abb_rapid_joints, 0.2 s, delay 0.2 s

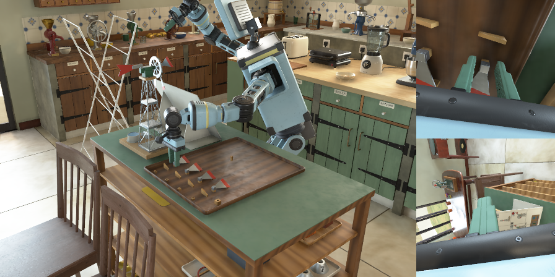R joints 134 31 -58 83 -98 88 -84, 592 -137 1357, 66 38 -65, -37 -58 -72, 0. L joints 89 72 -61 61 -99 90 27, 472 658 907, 0 0 -100, 64 -77 0, 31. Torso joints 427. Base. Camera 261 2216 1692, 4 -92 -40, -100 -4 -1
T_ROB_R: MoveAbsJ [134.2,31.0,-57.9,83.5,-98.5,88.4,-84.3], vmax, fine, tool0;
T_ROB_R: g_MoveTo 0.0;
T_ROB_L: MoveAbsJ [88.5,72.2,-60.8,61.3,-98.7,89.9,26.6], vmax, fine, tool0;
T_ROB_L: g_MoveTo 31.1;
Set_torso [427.4];
Set_base [0.0,0.0,0.0];

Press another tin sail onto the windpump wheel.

T_ROB_L: g_MoveTo 0.2;
Set_base [0.0,0.1,0.0];
